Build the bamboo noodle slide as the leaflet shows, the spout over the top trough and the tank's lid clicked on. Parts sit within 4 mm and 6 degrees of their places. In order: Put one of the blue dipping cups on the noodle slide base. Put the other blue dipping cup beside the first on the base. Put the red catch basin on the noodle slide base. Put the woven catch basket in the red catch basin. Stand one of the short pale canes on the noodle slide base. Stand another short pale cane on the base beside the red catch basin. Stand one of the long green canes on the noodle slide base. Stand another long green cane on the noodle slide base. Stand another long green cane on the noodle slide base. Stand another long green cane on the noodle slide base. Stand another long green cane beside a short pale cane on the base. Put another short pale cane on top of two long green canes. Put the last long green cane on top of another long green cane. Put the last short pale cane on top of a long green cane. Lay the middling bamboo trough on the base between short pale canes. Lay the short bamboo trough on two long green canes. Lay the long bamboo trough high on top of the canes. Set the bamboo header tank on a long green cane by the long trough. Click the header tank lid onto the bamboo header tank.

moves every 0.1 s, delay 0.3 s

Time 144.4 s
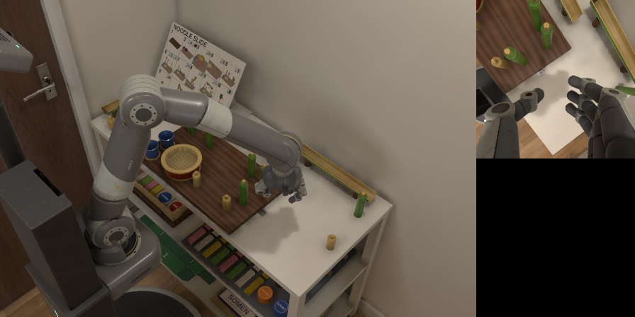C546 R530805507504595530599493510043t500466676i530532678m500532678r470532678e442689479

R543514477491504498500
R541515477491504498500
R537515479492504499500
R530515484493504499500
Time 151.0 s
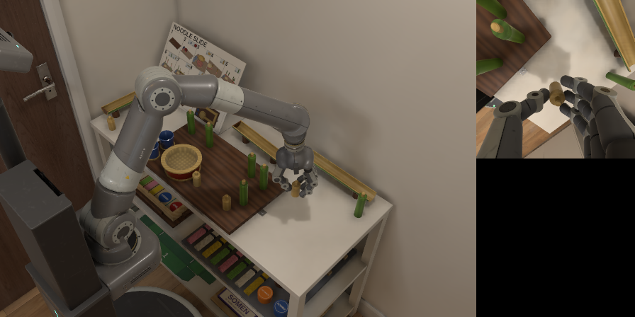C546 R539806519509600500600491498024t500477676i530517677m500524679r470520677e446697498

R469482537
R468483537
R469486537
R469491537i500501501m500497499
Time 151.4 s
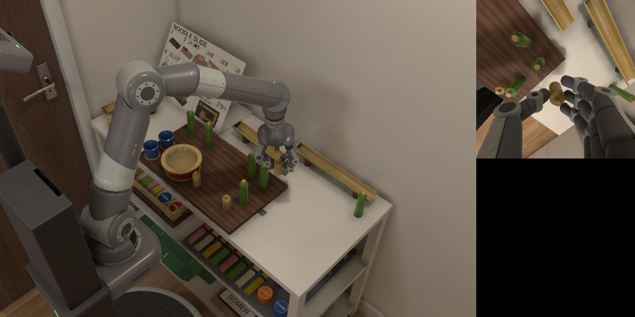C546 R524797538509600500600491498024t500477676i530518677m500524679r470521678e434692499

R472498533
R478507526t500501499
R486512517r500501500
R494514508m500498499
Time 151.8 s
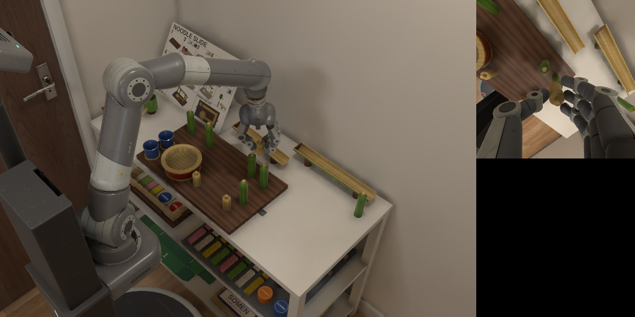C546 R511793554509600500600491498024t500476676i530519678m500524679r470521678e428691500

R498510502
R500505499t500503499m500497499r500499499
Rt500505499i500499499m500496499
R500500500i500498499r500498499
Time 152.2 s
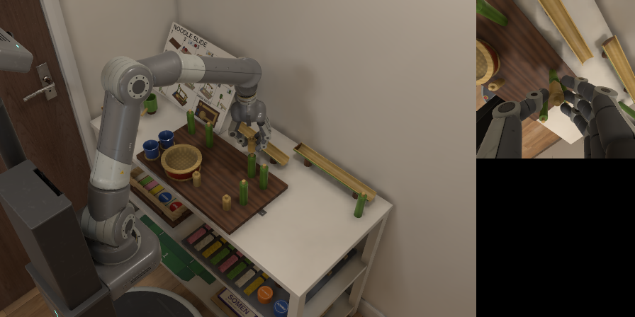C546 R507797559509600499600491498025t500476676i530519678m500524678r470522678e428692503

Rt500505499m500495499
hold
Rt500503499m500496499
R500501500t500502499
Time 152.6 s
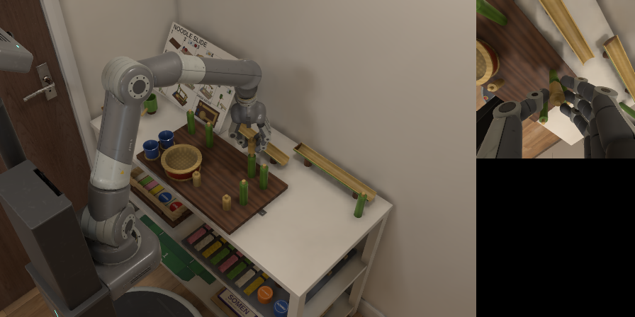C546 R507798559508600500600492498024t500477676i530518677m500524678r470520677e428693503

R501503500i500501500r500501500
R501505500t500501499m500496499
R500506500
R500507499t500503499m500495498
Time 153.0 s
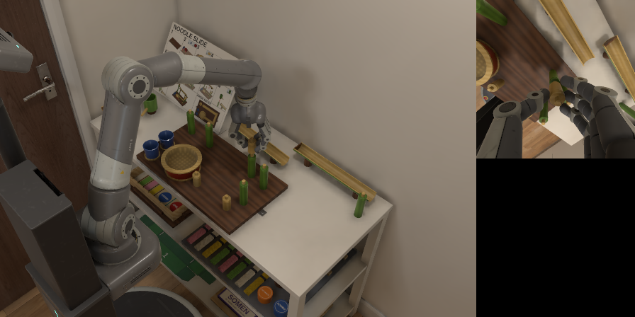C546 R507799559508600500600492498024t500477676i530517677m500525679r470520677e428693503

R500507499t500505499i500499500r500499500
R500507500t500506499i500498500m500494499r500498500
R500507500m500494499
R500505500
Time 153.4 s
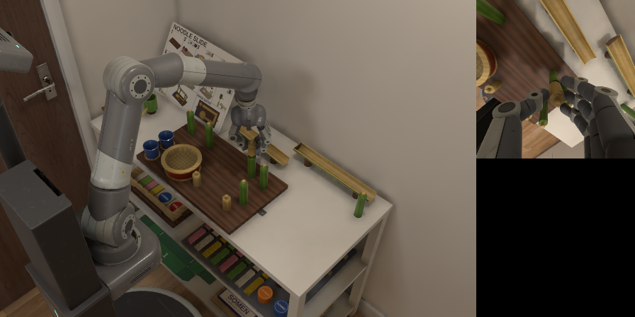C546 R507802558508600500600492498024t500477676i530518677m500524678r470521677e429693505

Rt500503499m500494498
R500501500t500502499i500501500m500495498r500501500
Rt500501499
Ri500502500m500496499
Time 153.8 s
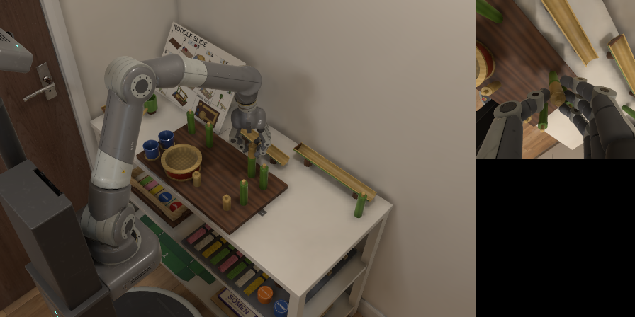C546 R507804559508600500600492498023t500478676i530516677m500525679r470519677e429694505

Rt500501500r500501501
Rm500497500
R500499500t500501500i500499500m500499500r500499500
Rt500499500i500499500m500501500r500500499
R500499500t500498499i500502500m500502499r500502499
R500497500t500496500i500504500m500503500r500504500
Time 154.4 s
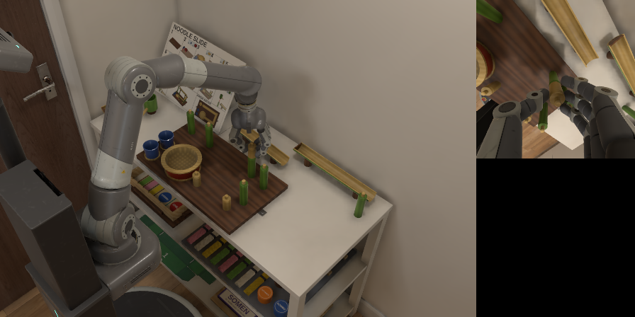C546 R507804559508600500600492498025t500477676i530518677m500525679r470520678e429694505

R500492500t500495500i500505500m500504500r500505500
R500487500t500491500i500512500m500508500r500509500
R500478500m500505500r500508501
R501470499i500508501r500507501
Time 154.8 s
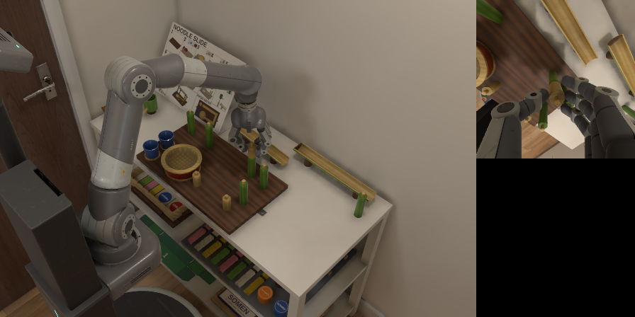C546 R507803559508600500600492498029t500474676i530520677m500527678r470522677e429694505

R506470497501501501500
R514475494502502501500
R526483488502503500500i500501500
R535491483503504500500
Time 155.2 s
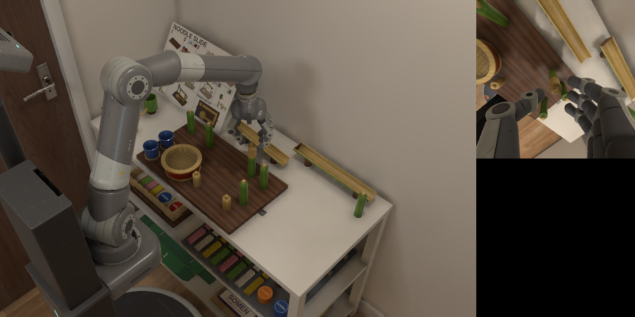C546 R508791558508600500600492498043t500466676i530531678m500532678r470531678e427691501

R541499480505505500500
R545504479505506499500
R545508479505506499500e522510506
R545510479505506499500
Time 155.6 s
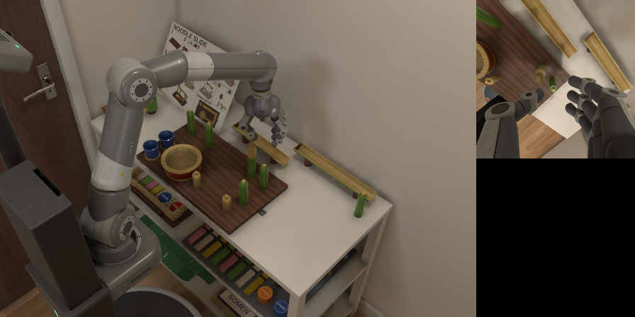C546 R522786551508600505599492491043t500466676i530532678m500532678r470532678e433693500

R545511479505506499500
R545510478506506498500
R544511479506506498500
R544511479505506498500
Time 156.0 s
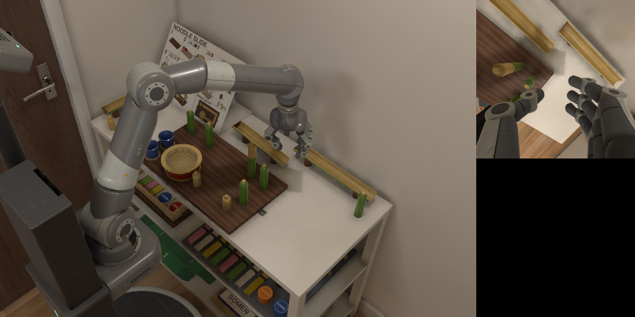C546 R539790543510599510598492483043t500466676i530532678m500532678r470532678e441696502

R545511479505506498500
R545511479505505498500
R544511479505505498500
R544512480505506498500
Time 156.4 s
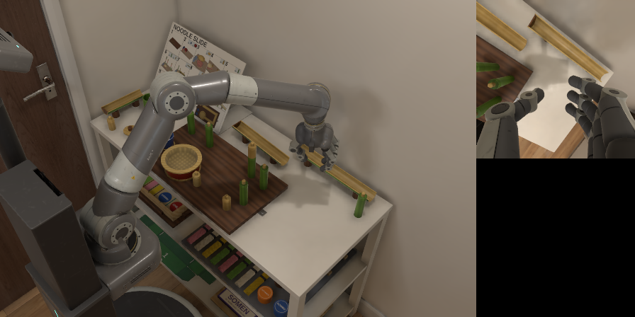C546 R559795533513598517596492474043t500466676i530532678m500532678r470532678e454703501

R544512480505506497500
R542513481505506497500
R537514483505505498500
R530514486504504498500
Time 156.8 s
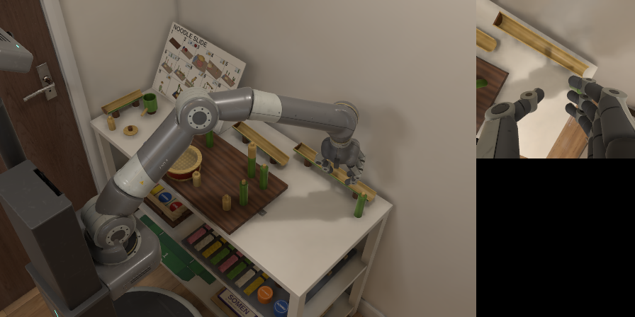C546 R578800524516596522593493465043t500466676i530532678m500532678r470532678e469712498

R521513491503503498500
R512511496
hold
R501502500
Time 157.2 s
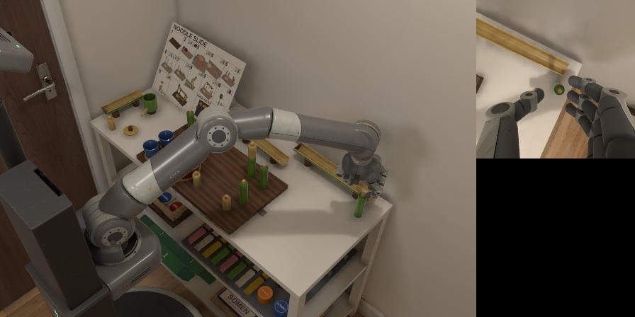C546 R594806516520594527590493458043t500466676i530532678m500532678r470532678e483725492

hold
hold
R500507500
R499515500
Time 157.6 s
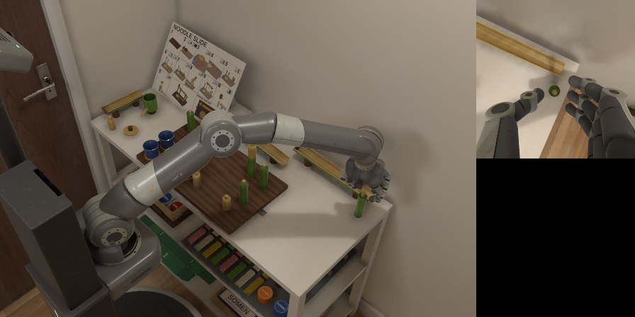C546 R595808516521594528590492458043t500466676i530532678m500532678r470532678e484726491

R499521500
R500523499
R500520499
R500515500
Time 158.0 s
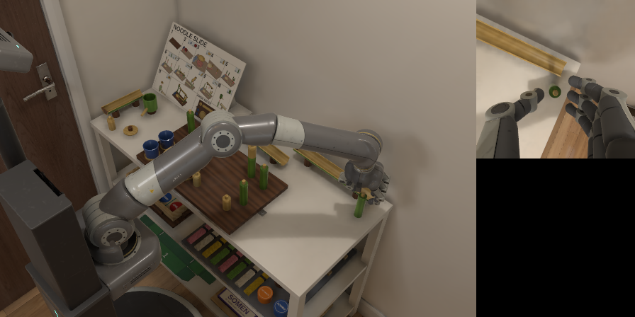C546 R595814516521594528590492458043t500466676i530532678m500532678r470532678e484727492

R500511500
R500509500
R500505500
hold
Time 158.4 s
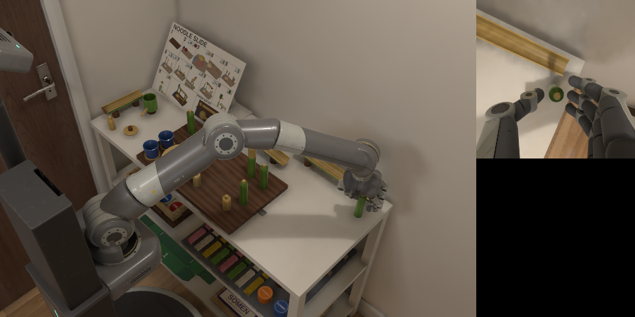C546 R595821515521594528590492458043t500466676i530532678m500532678r470532678e486730492

hold
Rt500504500i500496500m500495500r500496500
Rt500511500i500489500m500488500r500489500
Rt500505499i500497499m500497499r500497499
Rt500502500i500498500m500497500r500498500
